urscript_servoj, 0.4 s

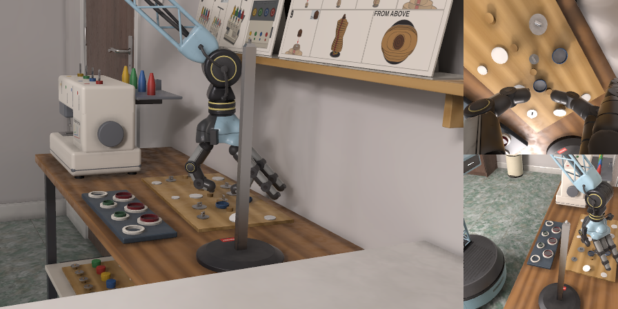R joints -6 64 -12 67 17 46 24, 918 1 48, 6 2 -100, 82 -56 3, 34, tips 0 -30 158, 30 125 157, 0 28 160, -30 125 157. Torso joints 505. Camera 507 -1286 418, 31 93 -21, 95 -31 4
servoj([-0.1070, 1.1247, -0.2140, 1.1776, 0.3003, 0.8103, 0.4151])
rq_move(198)
set_thumb([0.000, -0.030, 0.158])
set_index([0.030, 0.125, 0.157])
set_middle([0.000, 0.028, 0.160])
set_ring([-0.030, 0.125, 0.157])
set_torso([0.505])

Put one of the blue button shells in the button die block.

servoj([-0.1044, 1.1290, -0.2121, 1.1763, 0.3011, 0.8050, 0.4123])
rq_move(197)
